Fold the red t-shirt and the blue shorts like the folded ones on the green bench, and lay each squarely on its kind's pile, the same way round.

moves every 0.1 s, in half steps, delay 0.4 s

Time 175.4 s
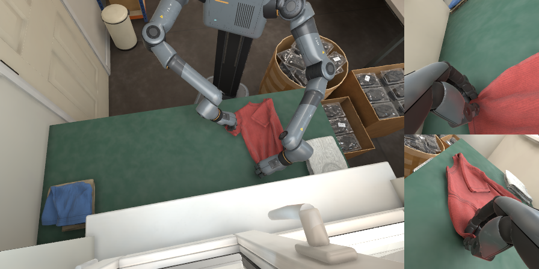C568 R535739362504600499600496500004t517538622i525559624m506559623r487556621e454656419 L573740307500600500591501541002t517461621i524443624m506442624r487446621e628677395

Rt500497501r500499500 Lt499506502i500499501m500500501
R496510500
hold
Lt500505501m500501500r500501500
Li500499500
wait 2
Rt500505498i500497499m500498500 Lt500497500i500504499m500503499
R498508500t502517494i499490497m500495499 L504512500t502485495i499510497m500506498
Rt504528486i499483493m500491496 Lt503473488i499517493m500510496
R496508498t504527485i499483492m500491496 Lt504471485i498519491m500510495r500501500
Rt504526486r500499500 Lt504471485i498520491
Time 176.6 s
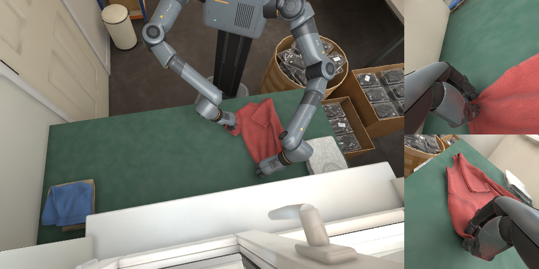C568 R535738362504600500600496500005t517537623i525559624m506559624r487555621e454656419 L573740307499600499591501541003t517462622i524443624m506443624r487448621e628677395

R498508500 Lm500510495r500502500
Ri499482493m500492497
Rt505525486r500499500 Lt505471485i498521491
Lm500511495r500501500
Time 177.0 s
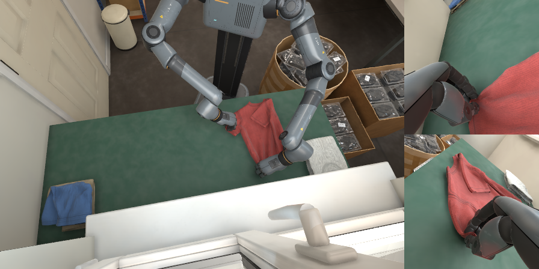C568 R535739362504600500600496500000t517544620i524557623m506556623r487554621e454656419 L573740307499600500591501541000t517459621i524444624m506445624r487449621e628677395

R496506500500498500500t505526486i498481492m500491496 L502510498500502498500
R494504499r500499500 L498506498500504498500t505470484i498521490r500501500
R492498499502498502500 L494500497502504498500m500511495r500501500
R490492501502498502500 L488492495502506498500i498521490
R488486501502496500500 L483488492500508498500
R488482503500496502500 L482486494500510500500t505469484
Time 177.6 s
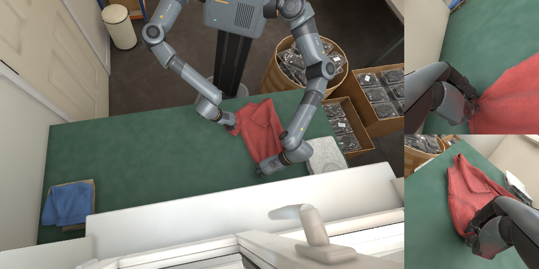C568 R535738363504600499600496501000t516544620i524557624m506556623r487553621e454656419 L573740307500600500592500540000t517459622i524445625m506446624r487450621e627677395

R489484505500496502500 L482486496500510500500
R493484505500496502500 L480488496498510500500i498522490m500511494r500501500
R492484503500496504500 L480492494500510500500m500512494
R492484503500496504500 L480492494500510500500
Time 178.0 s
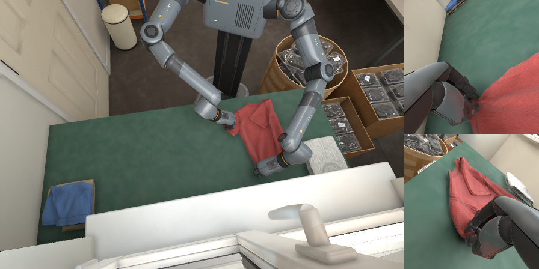C568 R533736363503600500600497503000t516544620i524557624m506556623r487553621e452655420 L570738305500600501594499534000t517459622i524445625m506446624r487451621e625676392

R493488505 L480494494500510500500
R495492506502498500500 L484496496500508500500t505468483
R496494504 L490498497
R498498500500498502500 Li498523489
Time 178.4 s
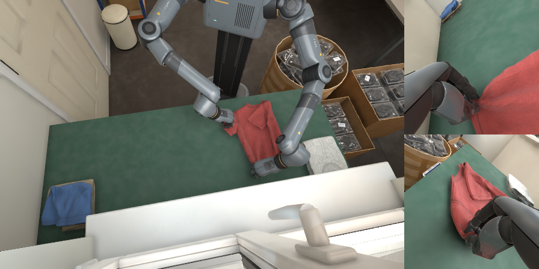C568 R531732364500600500600500506000t516544620i524557624m506556623r487553621e451652420 L565736304500600500596500527000t517459622i524445625m506446625r487452621e621675389

hold
R502500500500500500500
hold
Lm500512494
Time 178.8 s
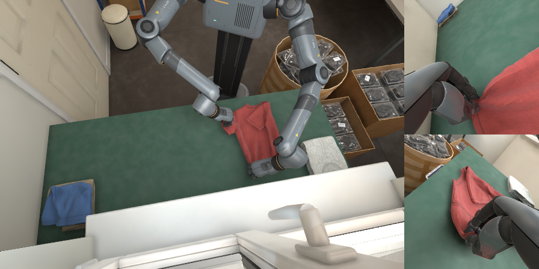C568 R530731364500600500600500507000t516544620i524557624m506556623r487553621e450651420 L563736304500600500597499524000t517459622i524445625m506446625r487452621e618674388

hold
L500502500t504471486i498520491m500510495r500499500
L498504500t502487494i499508495m500502497r499492501
L494506499t500505500i501495499m500492499r499483502
L492508499t500512502i501491500m500489500r499488500
L490506499t500515502i501490500m500489500r499492499
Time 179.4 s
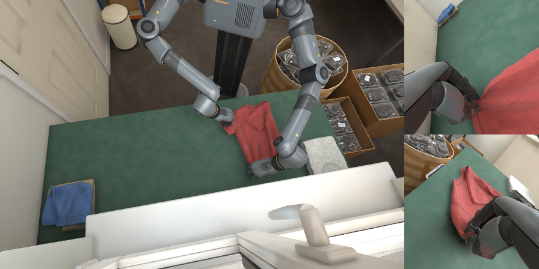C568 R530731364500600500600500507000t516544620i524557624m506556623r487553621e450651420 L563736304500600500597500524000t517459622i524445625m506446625r487452621e618674388

L488502497i501493500m500494500r500496499
L488500497t500504500i500498500m500499500
L486500497t500499500r500498500
L484498496
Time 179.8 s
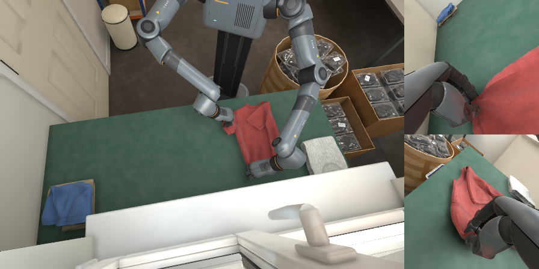C568 R530731364500600500600500507000t516544620i524557624m506556623r487553621e450651420 L562737303500600500597500524016t517469623i525437625m506436624r486438621e616675388

L484496496
L486494497
L486494497
L490494499
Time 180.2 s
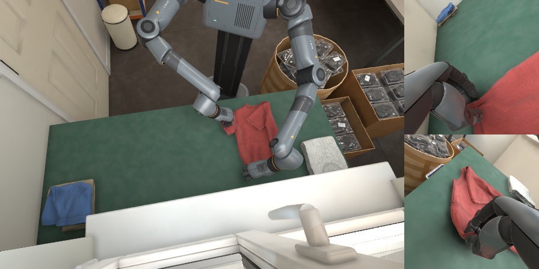C568 R530731364500600500600500507000t516544620i524557624m506556623r487553621e450651420 L559737303500600500597499524021t517472624i525434625m506435624r486435621e614675387

L494494499
L496496500
hold
hold
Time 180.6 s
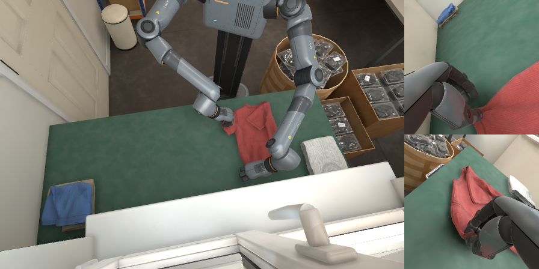C568 R530731364500600500600500507000t516544620i524557624m506556623r487553621e450651420 L556736302500600500597500524020t517471624i525435625m506435624r486435621e612674386

hold
L499494508500498500500
L500490516500496500500
L500490524500496500500
L499492528500494502500
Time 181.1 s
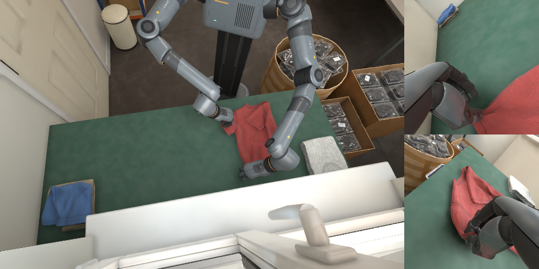C568 R530731364500600500600500507000t516544620i524557624m506556623r487553621e450651420 L555736302500600500597500524020t517471624i525435625m506435624r486435621e612674385

L499504528500492502500
L500512524500492500500
L500516520500494500500
L501514514500496500500
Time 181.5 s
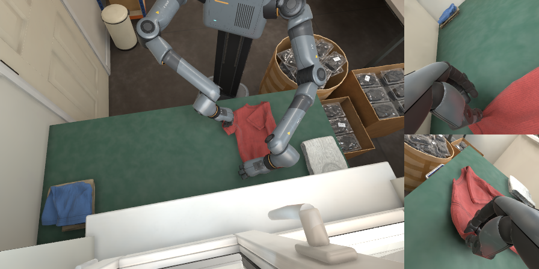C568 R530731364500600500600500507000t516544620i524557624m506556623r487553621e450651420 L555734306500600500596500526020t517471624i525435625m506435624r486435621e618676389

L501508506
L500504502
hold
hold
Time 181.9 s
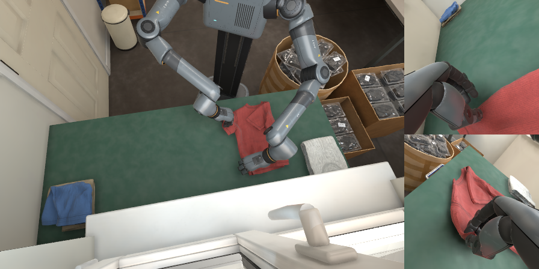C568 R530731364500600500600500507000t516544620i524557624m506556623r487553621e450651420 L555736311500600500595500532020t517471624i525435625m506435624r486435621e622678393

hold
hold
L502506500
L504514500
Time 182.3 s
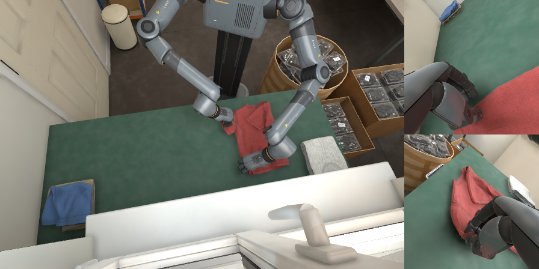C568 R530731364500600500600500507000t516544620i524557624m506556623r487553621e450651420 L555737311500600500595500532020t517471624i525435625m506435624r486435621e622678393

L506518503
L504516502
L502512500
L502514500t499501500
L502512500t499502500
L502510500
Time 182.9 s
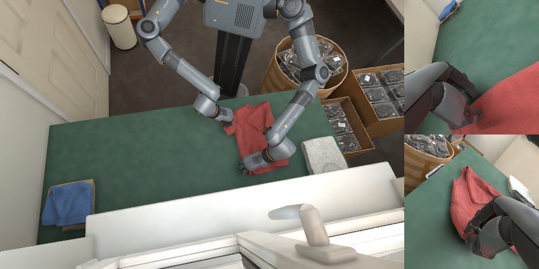C568 R530731364500600500600500507000t516544620i524557624m506556623r487553621e450651420 L556740311500600500595500532019t517471623i525435625m506435624r486435621e622679393

hold
Lt499503501
hold
hold
